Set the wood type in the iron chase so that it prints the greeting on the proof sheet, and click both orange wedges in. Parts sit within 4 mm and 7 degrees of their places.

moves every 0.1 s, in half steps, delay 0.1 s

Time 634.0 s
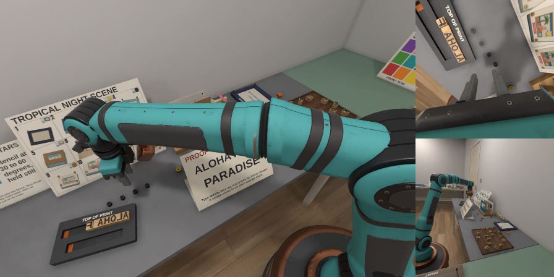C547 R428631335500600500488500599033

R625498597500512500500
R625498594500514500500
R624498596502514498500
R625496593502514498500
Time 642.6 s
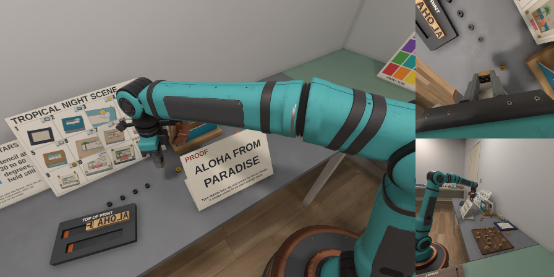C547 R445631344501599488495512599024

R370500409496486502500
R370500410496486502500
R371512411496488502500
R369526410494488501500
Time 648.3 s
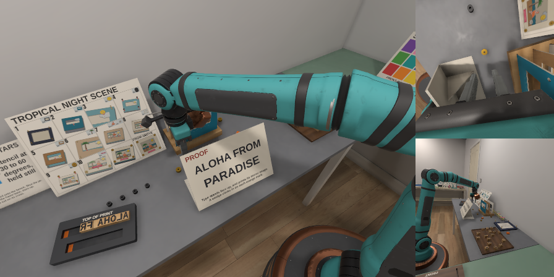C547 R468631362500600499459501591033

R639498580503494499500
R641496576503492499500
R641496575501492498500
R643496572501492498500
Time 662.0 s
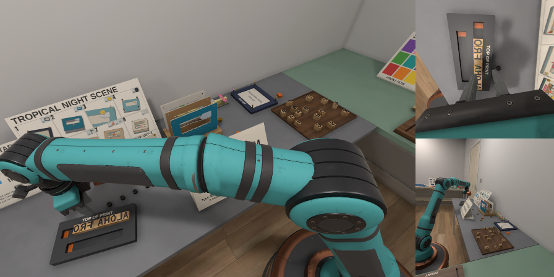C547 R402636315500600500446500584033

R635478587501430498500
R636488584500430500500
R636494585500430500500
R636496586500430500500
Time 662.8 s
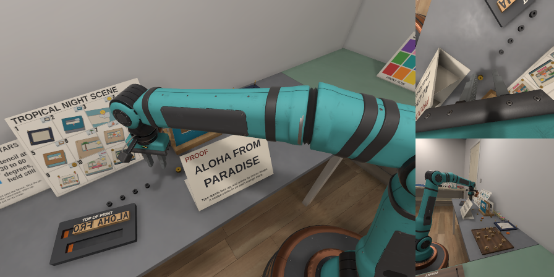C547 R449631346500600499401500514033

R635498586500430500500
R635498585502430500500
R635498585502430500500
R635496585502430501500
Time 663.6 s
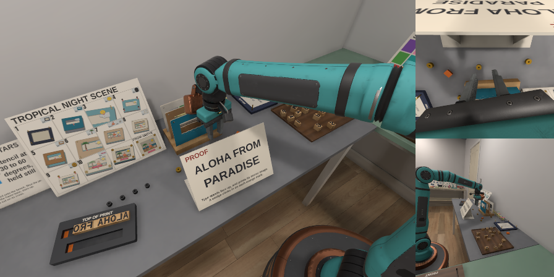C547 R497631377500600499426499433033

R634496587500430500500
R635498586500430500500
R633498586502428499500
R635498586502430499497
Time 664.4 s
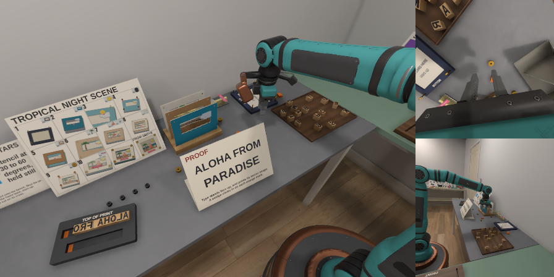C547 R544631407499600500503500400030

R635510587500430498500
R632522588500430498500
R632544586501430498500
R626562582501432498500
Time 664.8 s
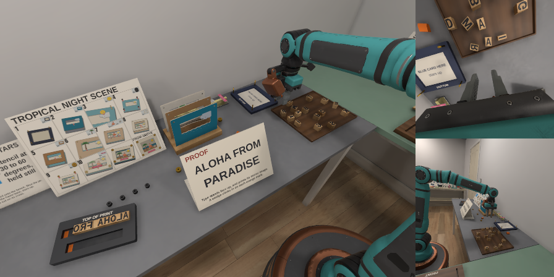C547 R568633423499600499545500411030

R609576571501442498500
R585576554501456498500
R548562531501474499500
R523546514501488499500
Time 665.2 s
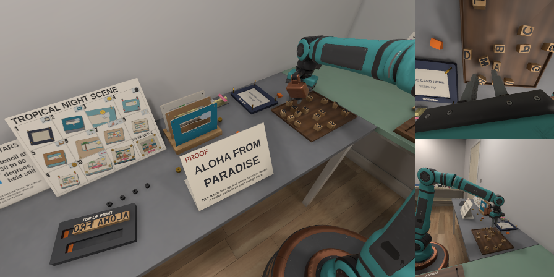C547 R588645435499600499574500433030

R504522502
R500508500
hold
hold
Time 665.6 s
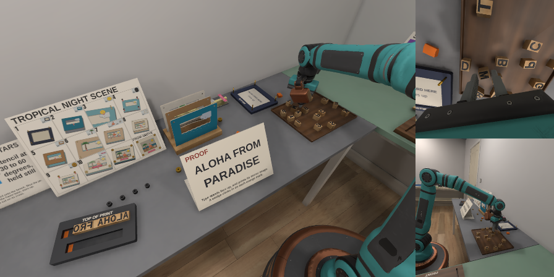C547 R591651437500600500578500437030

hold
hold
R496498498
hold
hold
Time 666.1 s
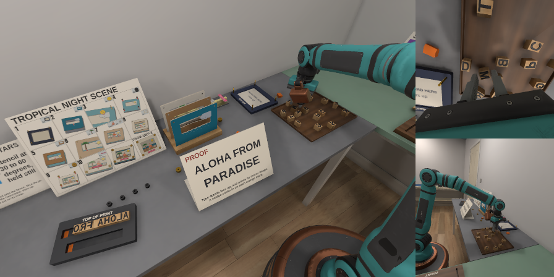C547 R591651438500600500578500437030

hold
R500510497
R500522497
R500528497
R499522498
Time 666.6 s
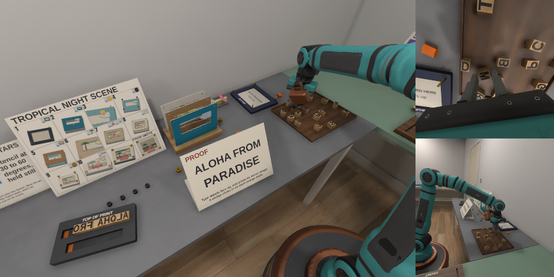C547 R590653438500600500578500437030

R499512496
hold
R500498497
R499496498500500500470
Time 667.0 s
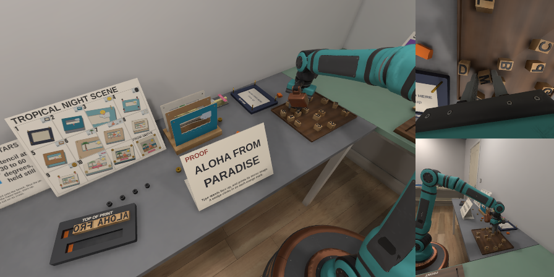C547 R590657437500600500578500437030

hold
hold
hold
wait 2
R492462493500504500500
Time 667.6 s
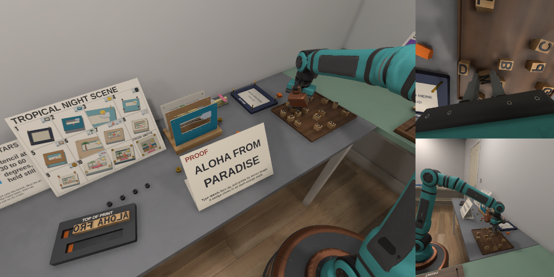C547 R590657437500600499578500437024

R481428487500510500500
R452400467503524500500
R421404447503540500500
R390414430504556502500
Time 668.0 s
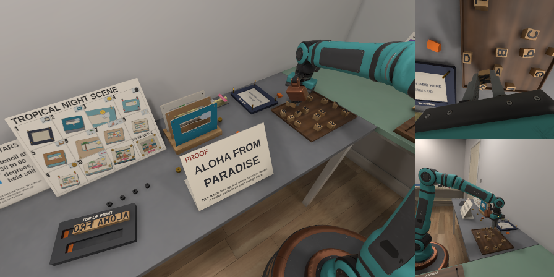C547 R585645434500600500572500430024

R373428418503564503500
R364446414502568504500
R361460410502570504500
R359476410503570504500
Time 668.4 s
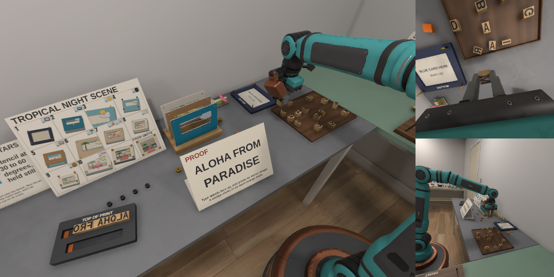C547 R563633421500600502540502408024

R361488409504570501500
R362496408502570500500
R363500409502570502500
R360498411502570502500
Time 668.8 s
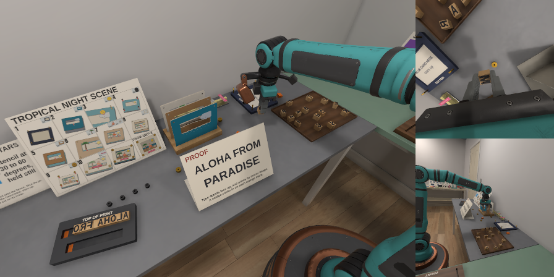C547 R539631405501600504497504400024

R362500411504570502500
R361500411504570499500
R362500411502570499500
R361500410502570499500
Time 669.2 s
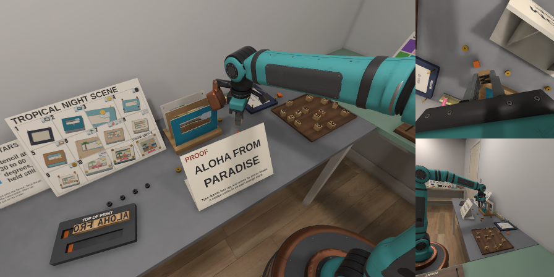C547 R514631389504600506456507411024

R362500410503570501500
R361500410503570500500
R362500412501572499500
R361500412501572499500
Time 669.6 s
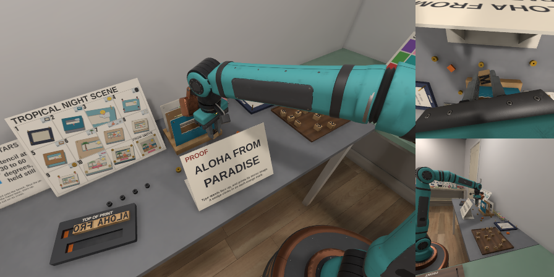C547 R490631374507600506423509437024

R361500412500572497500
R362500411501570498500
R364498412499570497500
R364500411501570498500
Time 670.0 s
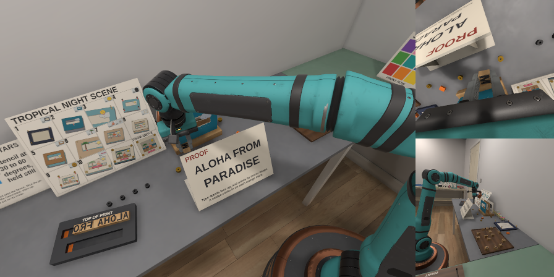C547 R465631358510599503403511477024

R364498413498570498500
R364500411498570498500
R365498414498570498500
R365500412498570498500
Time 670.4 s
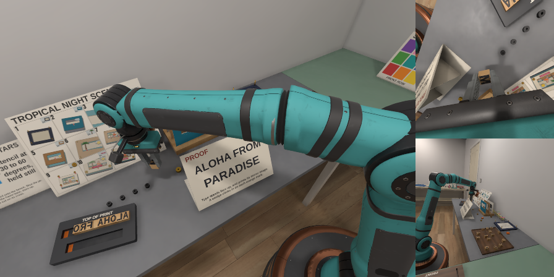C547 R440631343513599498403513519024

R364498413498570499500
R363498412497570499500
R365500413497570499500
R366510413496570498500
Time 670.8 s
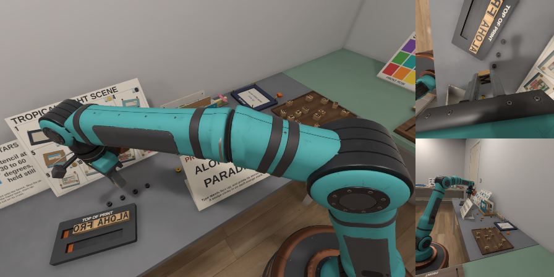C547 R416631327512599492420514558024

R366526413496570498500
R365548414496570499500
R371566417497568500500
R390576430497558501500
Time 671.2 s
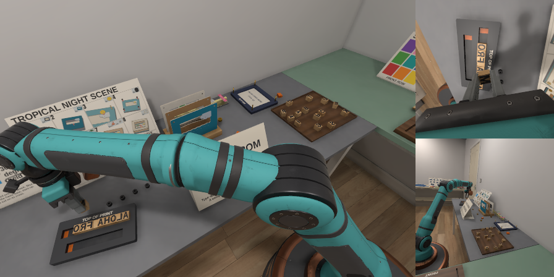C547 R392637312509599486452516586024

R415576446497544501500
R451562470497526501500
R479544487
R497520497499504502500
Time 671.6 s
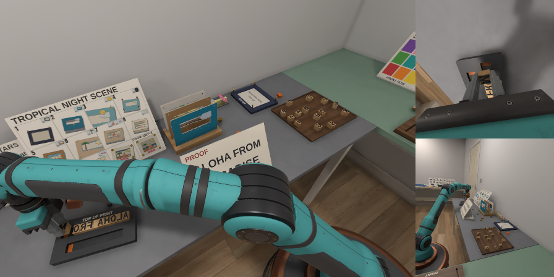C547 R377650303505598483475518595024

hold
R502500501
hold
hold
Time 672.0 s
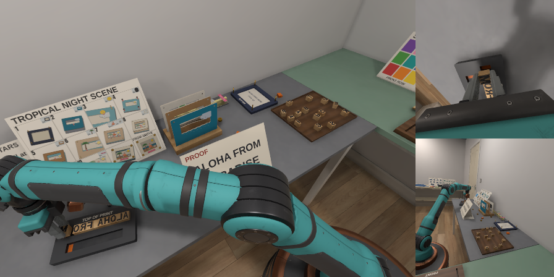C547 R377652302504598483476518595024

hold
hold
R504496501
R506496501
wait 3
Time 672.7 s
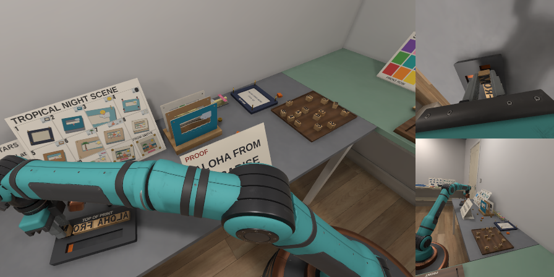C547 R377652303504598483476518595024

R504502499
R504506501
R505506503
R502502507502500500500
R505500505508500502500
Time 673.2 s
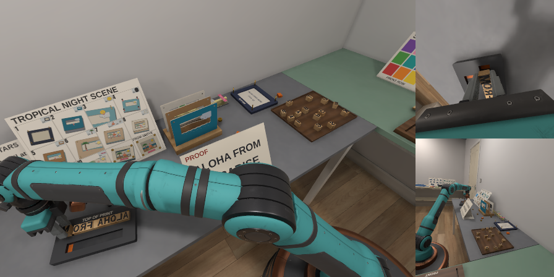C547 R377653303504598483476518595024

R506504501517500504500
R509508498525500506500
R509510496527500507500
R509504496519500505500
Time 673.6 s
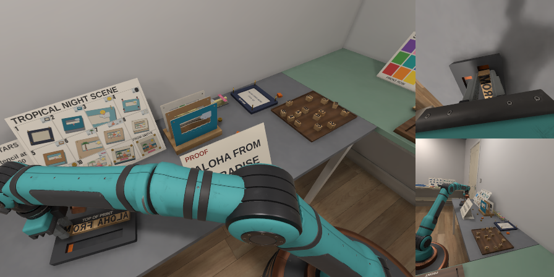C547 R378654303502600491475509596024

hold
hold
R502496500
hold
R502496500500500500510
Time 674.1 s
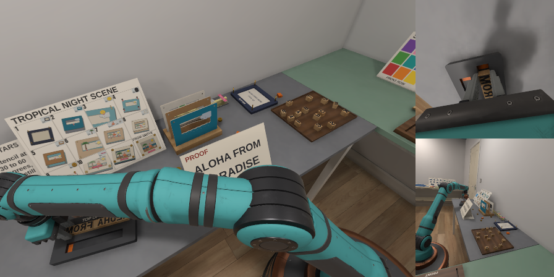C547 R379655303500600500475500597024

R502496499500500500509
hold
hold
R504492501
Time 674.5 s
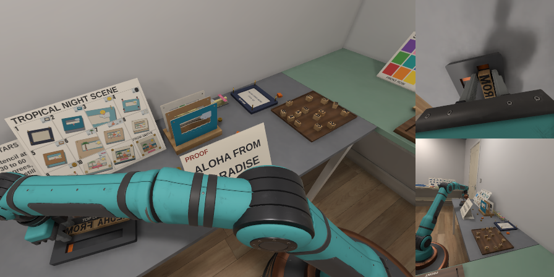C547 R379655303500600500475500597033

R509462504500498500500
R522428512500492500500
R550404530499478502500
R580404547499464502500
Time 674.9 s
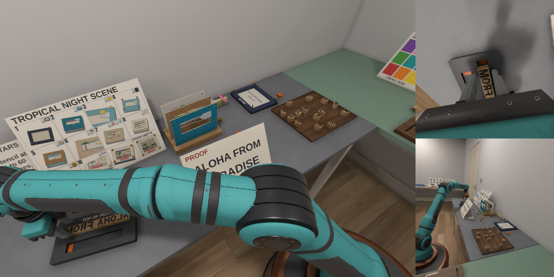C547 R381648304501600500473500596033

R609418567500452500500
R627430576500444500500
R635448583500440500500
R639460583500438500500
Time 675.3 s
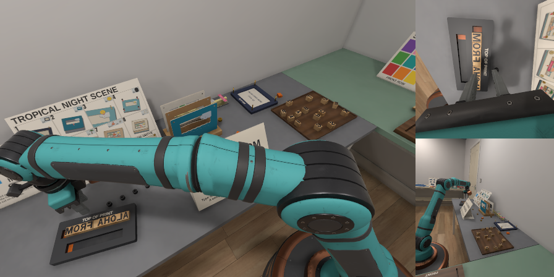C547 R399635316500600499445501584033

R638476582502438501500
R639488581503438500500
R639496580501438499500
R639496582502438499500
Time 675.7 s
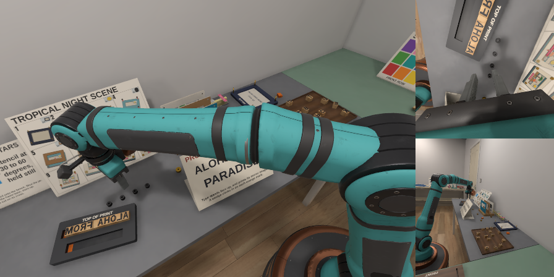C547 R424631331500600500418500557033

R638498581500438500500
R639496580500438500500
R640496579500438500500
R641496578502438499500
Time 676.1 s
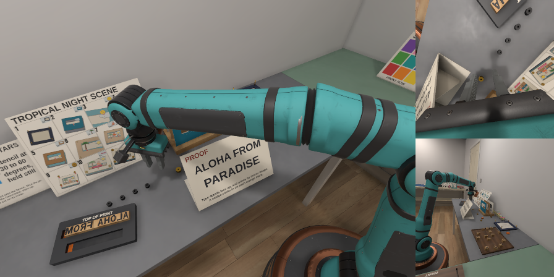C547 R448631345500600499403500522033

R642496576502438500500
R641496576502438500500
R641496574502438500500
R643498574502438500500
